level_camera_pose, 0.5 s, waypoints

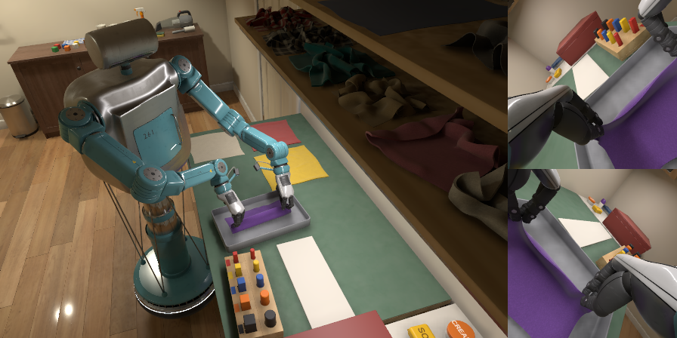R -118 980 964, 0 100 0, 53 0 -85, 0, tips 15 31 123, 21 45 124, 3 45 124. L 62 979 1038, 0 100 0, -34 0 94, 0, tips 15 -33 124, 21 -46 124, 3 -45 125. Base. Camera 1033, -4 60 80, 100 6 0
R470745491500600500553500415000t500500500i500500500m500500500 L515745509500600500466500594000t500500500i500500500m500500500 B500500500

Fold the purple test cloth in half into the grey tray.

R472750487500600500553500415000t502523492i498485492m502493496 L517751505500600500466500594000t503473490i497515492m502507496
